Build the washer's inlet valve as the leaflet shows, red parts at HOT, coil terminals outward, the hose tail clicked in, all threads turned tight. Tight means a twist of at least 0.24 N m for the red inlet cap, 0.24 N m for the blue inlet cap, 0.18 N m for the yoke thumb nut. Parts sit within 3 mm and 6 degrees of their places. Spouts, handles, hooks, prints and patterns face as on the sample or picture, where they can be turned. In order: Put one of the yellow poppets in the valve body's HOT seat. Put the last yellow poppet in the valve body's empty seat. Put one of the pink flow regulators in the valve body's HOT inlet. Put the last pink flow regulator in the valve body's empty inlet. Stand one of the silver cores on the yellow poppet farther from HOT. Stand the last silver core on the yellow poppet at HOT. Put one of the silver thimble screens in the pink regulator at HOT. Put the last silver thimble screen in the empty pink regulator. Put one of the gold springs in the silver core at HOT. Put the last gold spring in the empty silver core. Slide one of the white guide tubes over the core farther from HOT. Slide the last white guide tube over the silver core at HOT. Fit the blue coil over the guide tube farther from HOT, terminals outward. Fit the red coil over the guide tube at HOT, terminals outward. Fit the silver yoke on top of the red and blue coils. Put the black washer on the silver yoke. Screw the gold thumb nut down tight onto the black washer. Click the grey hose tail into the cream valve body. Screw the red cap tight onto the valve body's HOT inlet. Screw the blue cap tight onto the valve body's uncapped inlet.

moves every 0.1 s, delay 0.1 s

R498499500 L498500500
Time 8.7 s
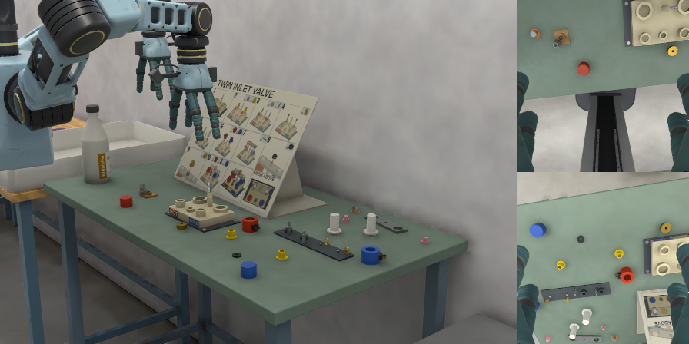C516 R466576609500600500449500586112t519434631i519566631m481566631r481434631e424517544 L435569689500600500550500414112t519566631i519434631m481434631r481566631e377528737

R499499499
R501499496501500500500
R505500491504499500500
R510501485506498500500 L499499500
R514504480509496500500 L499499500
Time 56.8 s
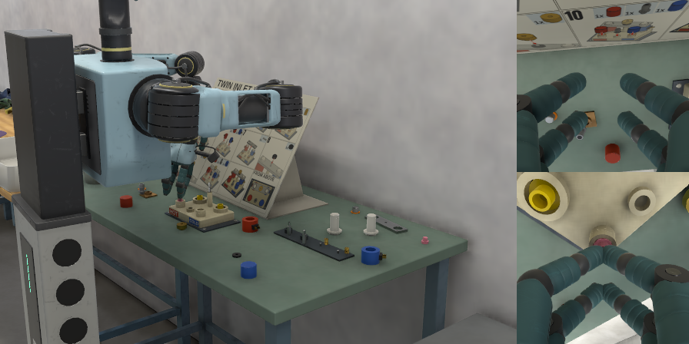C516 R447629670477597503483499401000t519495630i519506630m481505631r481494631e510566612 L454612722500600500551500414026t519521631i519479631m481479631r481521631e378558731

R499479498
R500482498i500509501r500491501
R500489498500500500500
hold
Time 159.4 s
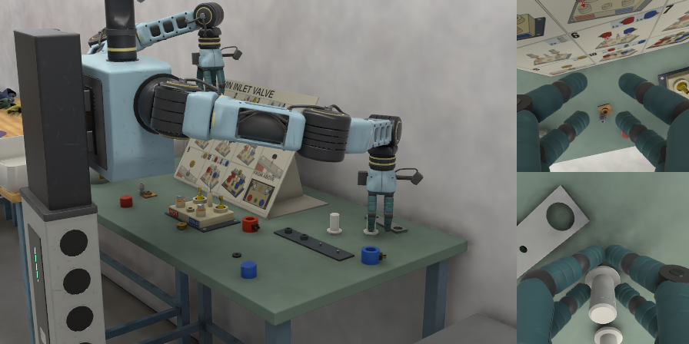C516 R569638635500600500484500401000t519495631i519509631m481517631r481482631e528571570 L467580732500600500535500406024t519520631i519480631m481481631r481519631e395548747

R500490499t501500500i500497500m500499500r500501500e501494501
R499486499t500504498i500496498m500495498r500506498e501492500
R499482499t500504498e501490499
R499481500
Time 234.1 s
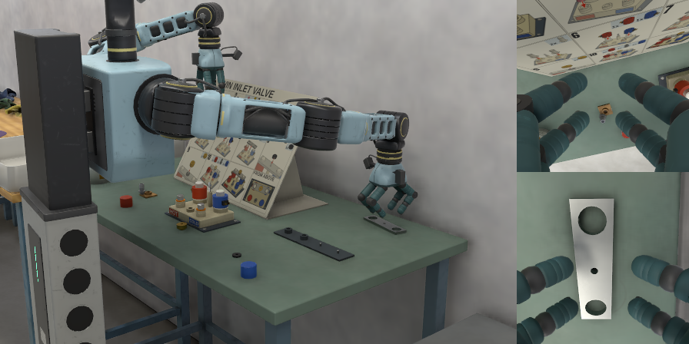C516 R576639651500600500588500547038t519473611i519527612m481527612r481473612e527572593 L467581732500600500535500406024t519520631i519480631m481481631r481519631e395548747

R499501499
hold
hold
hold
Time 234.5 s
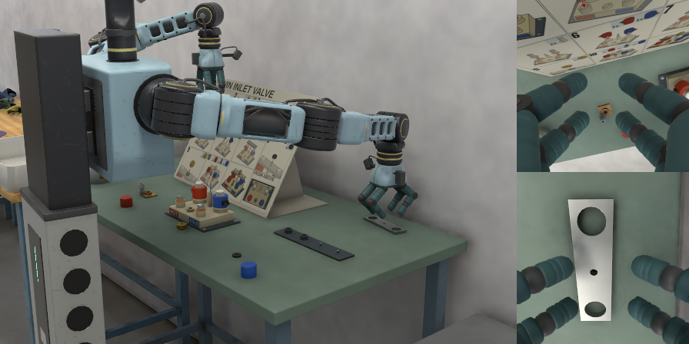C516 R576640651500600500588500547038t519473611i519527612m481527612r481473612e527572593 L467581732500600500535500406024t519520631i519480631m481481631r481519631e395548747

R498500497
R497502496
R496504494
R495507494
R496510495
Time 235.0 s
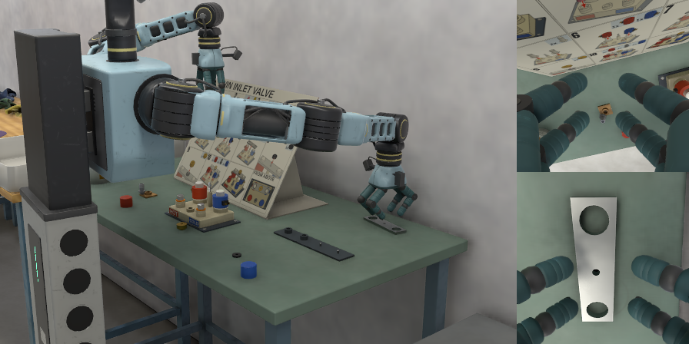C516 R575641651500600500588500547038t519473611i519527612m481527612r481473612e527572592 L467581732500600500535500406024t519520631i519480631m481481631r481519631e395548747

R497512496
R498513498
R498511499
R499508499
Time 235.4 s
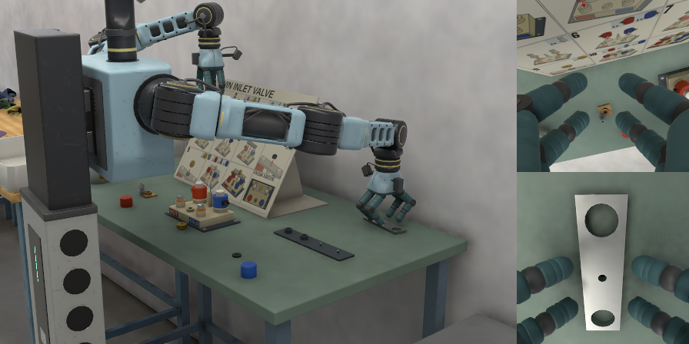C516 R575644650500600500588500547038t519473611i519527612m481527612r481473612e527574591 L467580732500600500535500406024t519520631i519480631m481481631r481519631e395548747

R499505499
hold
hold
hold
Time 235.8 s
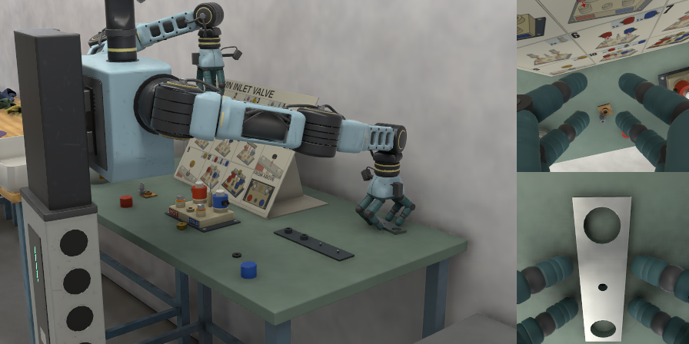C516 R574646650500600500588500547038t519473611i519527612m481527612r481473612e527575591 L467580732500600500535500406024t519520631i519480631m481481631r481519631e395548747

R499502499t500503498i500498498m500498498r500502498
hold
Rt500503498i500498498m500497498r500502498
Rt500503499i500497499m500497499r500503499
Rt500504499i500496499m500496499r500504499
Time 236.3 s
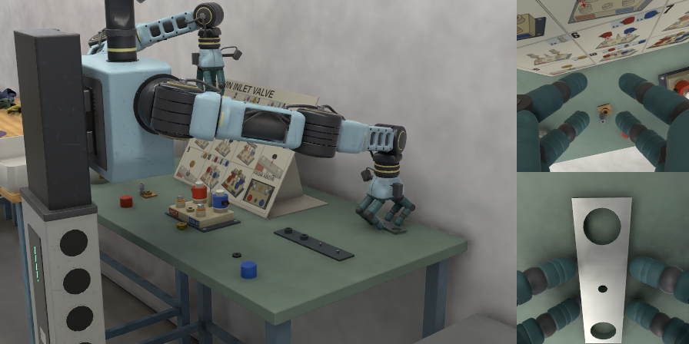C516 R574647650500600500588500547034t519476610i519525610m481525610r481475610e527575592 L467581732500600500535500406024t519520631i519480631m481481631r481519631e395548747

Rt500505500i500496500m500496500
Rt500501500i500495500m500495500r500506500
Rt500502499i500496498m500496498r500504498
Rt500503498i500495497m500495497r500505497
Rr500504497
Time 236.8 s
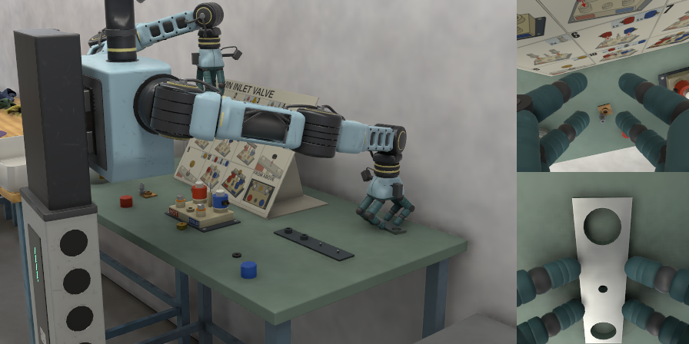C516 R574647650500600500588500547027t519479609i519522609m481522609r481479609e527575592 L467581732500600500535500406024t519520631i519480631m481481631r481519631e395548747

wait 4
R499499498
R499498498
R500496499
R500494499
R499490499
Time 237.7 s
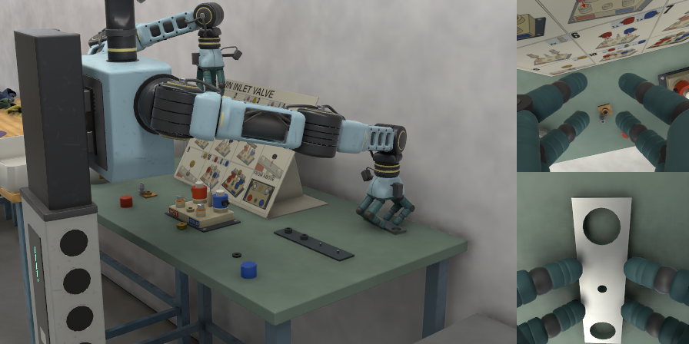C516 R574646650500600500588500547025t519480608i519521609m481521609r481480608e527575591 L467580732500600500535500406024t519520631i519480631m481481631r481519631e395548747

R499487499t500503499i500496498m500496498r500504498
R499483499r500505498
R499482499i500495498m500495498
R499485499t500504498r500506497
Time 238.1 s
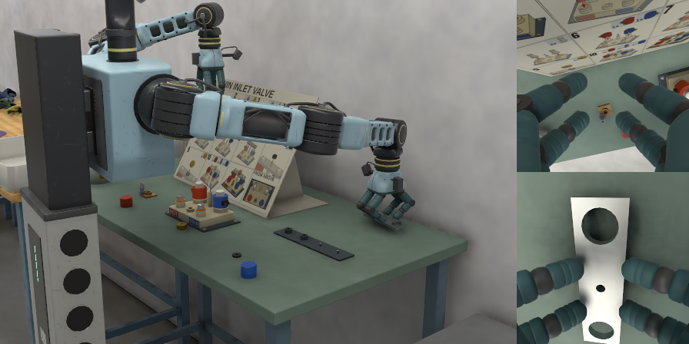C516 R574643649500600500588500547023t519480608i519520608m481520608r481480608e527573590 L467581732500600500535500406024t519520631i519480631m481481631r481519631e395548747

R499489499i500494497m500494497r500507496
Rt500505497i500494497
Ri500493497m500493497r500508496
Rt500506497r500509495
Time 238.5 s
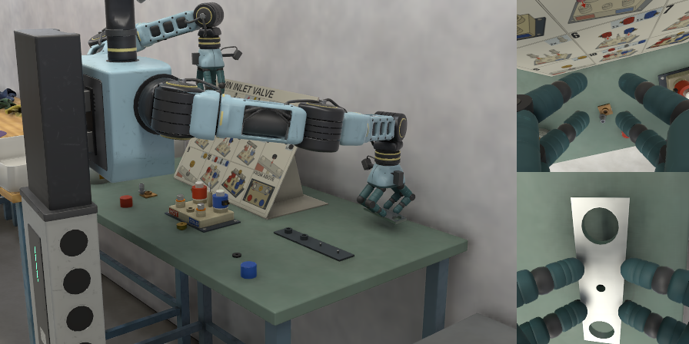C516 R574639650500600500588500547023t519480609i519519608m481519608r481480609e528572590 L467580732500600500535500406024t519520631i519480631m481481631r481519631e395548747

Rt500506496i500492496m500492496r500509494
hold
Rt500506496i500491495m500491495r500509494
R499498499
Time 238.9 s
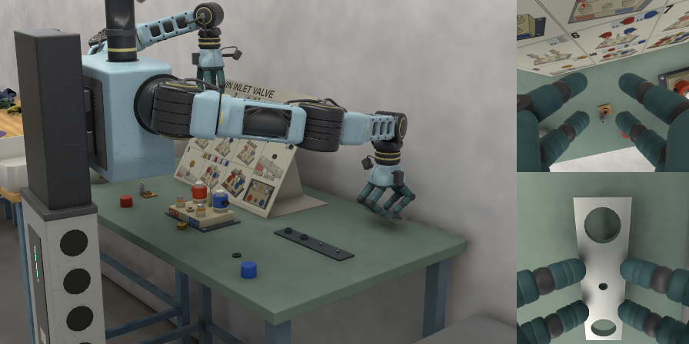C516 R574639650500600500588500547021t519482608i519519608m481519608r481482608e528572590 L467580732500600500535500406024t519520631i519480631m481481631r481519631e395548747

R499494499t500506496i500490493m500490493r500510493
R499488499
R496476499t500507495i500488492m500488492r500511492
R490466499
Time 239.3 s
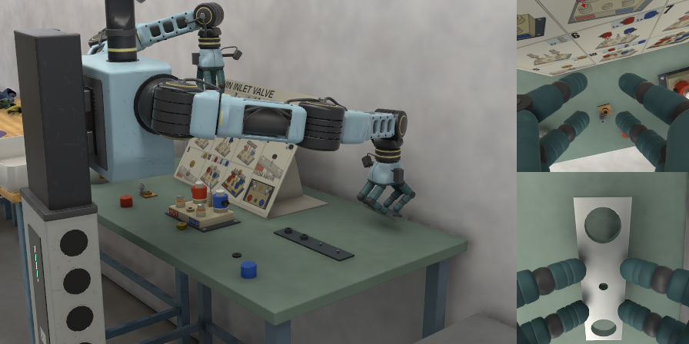C516 R574637649500600500588500547021t519482608i519519608m481519608r481482608e528571589 L467581732500600500535500406024t519520631i519480631m481481631r481519631e395548747

R477458500500499500500t500508495i500487492r500512492
R463457501500498500500i500487491m500487491r500513491
R449465501500497500500t500509494i500486490m500486490
R439475501m500485490r500514490
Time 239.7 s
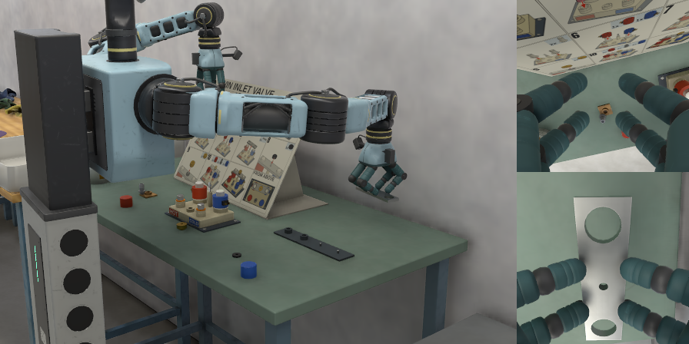C516 R567625650500600500588499548021t519482608i519519608m481519608r481482608e529566584 L467581732500600500535500406024t519520631i519480631m481481631r481519631e395548747

R433486501499497501500i500485489m500485489
R430493501499497501500t500510493m500484488r500515489
R429497502499496501500i500484488
R429499503i500483488r500516488
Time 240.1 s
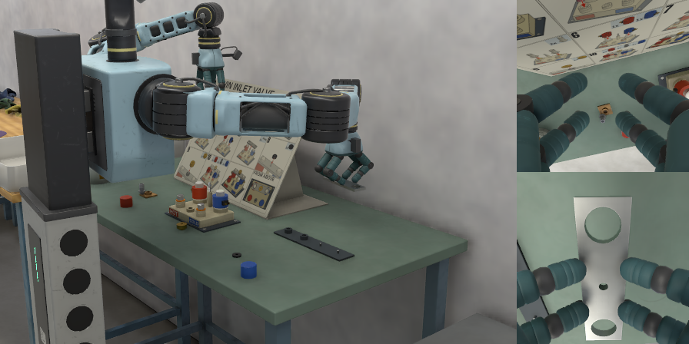C516 R547620651501600500586499551021t519482608i519519608m481519608r481482608e530564577 L467580732500600500535500406024t519520631i519480631m481481631r481519631e395548747

R428500505500496501500
R428500507
R429500510500496502500
R429500512i500483487m500483487
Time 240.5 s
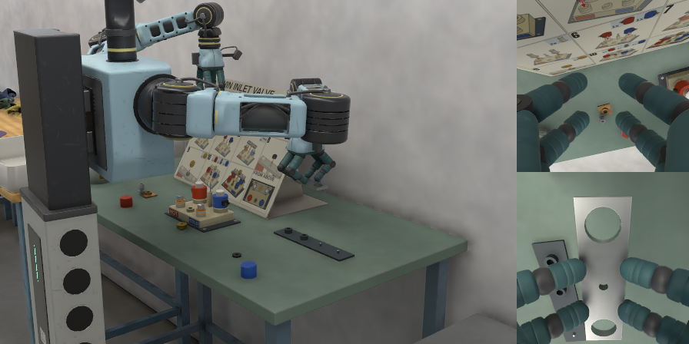C516 R527620653501600500584499553021t519482608i519519608m481519608r481482608e530564577 L467580732500600500535500406024t519520631i519480631m481481631r481519631e395548747

R430500514500497502500
R430500516500497501500
R431500518500496501500e493501543
R432500520500496501500e490500547
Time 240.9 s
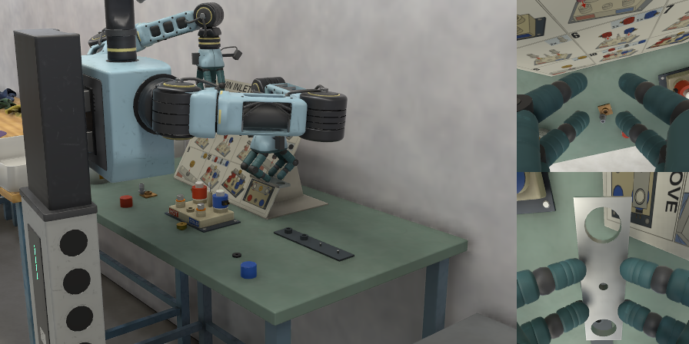C516 R506620658500600500583500556021t519482608i519519608m481519608r481482608e529565585 L467581732500600500535500406024t519520631i519480631m481481631r481519631e395548747

R433500520500496501500e486501550
R434501520e482501552
R439502518500497501500e481503547
R447503515
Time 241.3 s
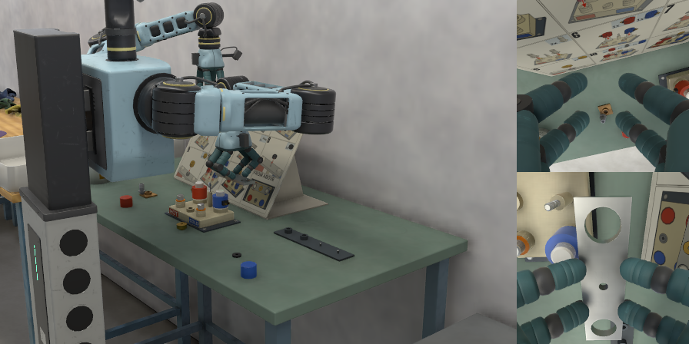C516 R482621666500600499580501560021t519482608i519519608m481519608r481482608e526565601 L467581732500600500535500406024t519520631i519480631m481481631r481519631e395548747

R461505511501498501500
R474506507
R486505503501499500500
hold
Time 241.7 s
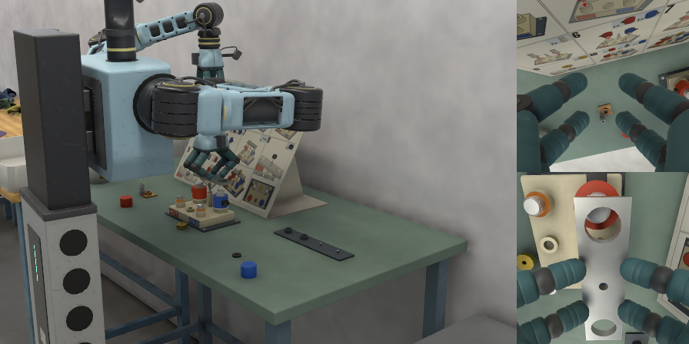C516 R470622669500600499579501561021t519482608i519519608m481519608r481482608e520567612 L466581732500600500535500406024t519520631i519480631m481481631r481519631e395548747

hold
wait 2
R499500499
R499501499
R499502499
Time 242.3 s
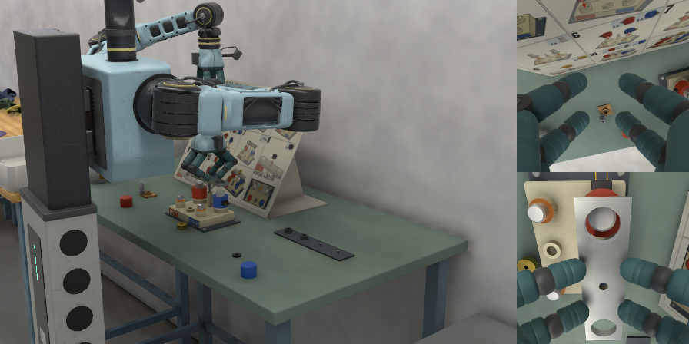C516 R469623670500600499579501562021t519482608i519519608m481519608r481482608e520567613 L467581732500600500535500406024t519520631i519480631m481481631r481519631e395548747

R499503499
hold
R499502498
R500502498
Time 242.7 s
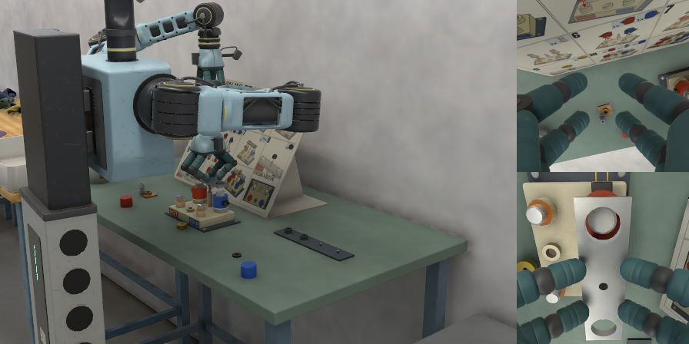C516 R468624670500600500579500562021t519482608i519519608m481519608r481482608e519567613 L467581732500600500535500406024t519520631i519480631m481481631r481519631e395548747

R500502498
hold
hold
hold
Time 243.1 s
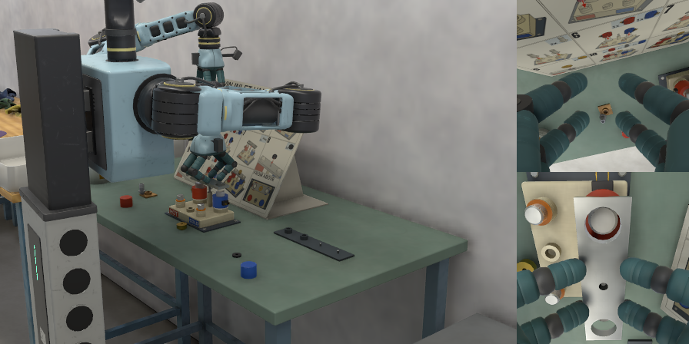C516 R469625670500600499579501562021t519482608i519519608m481519608r481482608e520568613 L467581732500600500535500406024t519520631i519480631m481481631r481519631e395548747

R499501499
R499502499
R499505499
R500508499
R500510499
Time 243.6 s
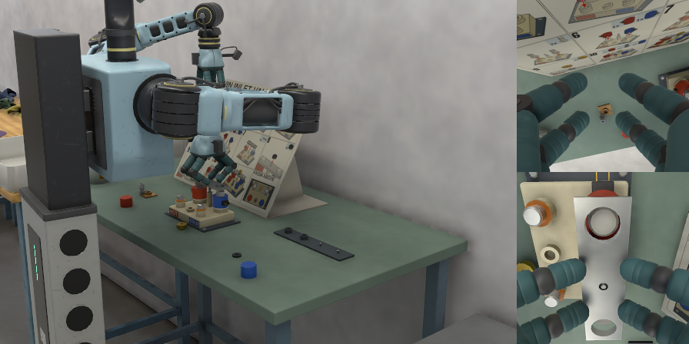C516 R468626670500600499579501562021t519482608i519519608m481519608r481482608e519568613 L467581732500600500535500406024t519520631i519480631m481481631r481519631e395548747

R500510499
R500508499
R499506499
hold
